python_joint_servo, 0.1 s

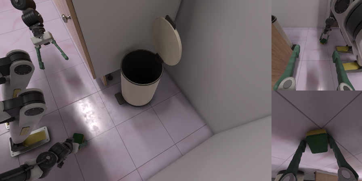R joints 12 10 -6 82 -19 -29 -29, 260 -245 21, 21 26 -94, -79 62 0, 87. L joints 69 64 -83 118 -16 8 -169, 355 136 338, 0 -87 -50, -99 8 -14, 124. Torso joints 8. Camera 457 -510 1057, 27 36 -90, 87 -49 7
right.servo_j([0.213, 0.176, -0.104, 1.428, -0.337, -0.505, -0.501])
right.gripper.move(0.087)
left.servo_j([1.206, 1.109, -1.452, 2.065, -0.285, 0.139, -2.941])
left.gripper.move(0.124)
torso.move(0.008)

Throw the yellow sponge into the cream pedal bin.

right.servo_j([0.211, 0.177, -0.104, 1.431, -0.337, -0.506, -0.500])
right.gripper.move(0.047)
